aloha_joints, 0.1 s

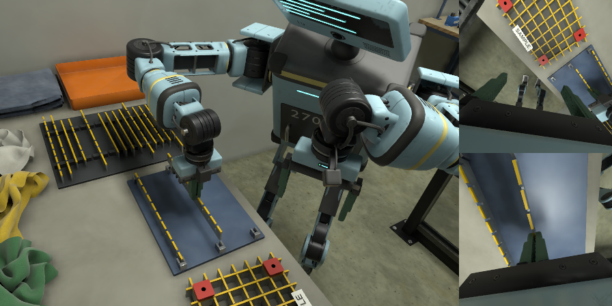R joints 124 49 -98 113 90 -86 9, 472 -225 77, 0 -1 -100, -82 57 -1, 3. L joints 132 16 -79 79 99 -107 65, 540 59 257, 0 0 -100, 0 -100 0, 110. Torso joints 367. Base. Camera 1065 76 730, -74 -28 -61, -42 90 10
[2.304, 0.272, -1.370, 1.372, 1.726, -1.861, 1.143, 1.00, 2.166, 0.859, -1.703, 1.979, 1.577, -1.493, 0.154, 0.03, 0.367, 0.000, 0.000, 0.000]

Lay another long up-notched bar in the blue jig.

[2.304, 0.273, -1.370, 1.373, 1.727, -1.860, 1.144, 1.00, 2.164, 0.851, -1.701, 1.981, 1.576, -1.493, 0.163, 0.00, 0.367, 0.000, 0.000, 0.000]
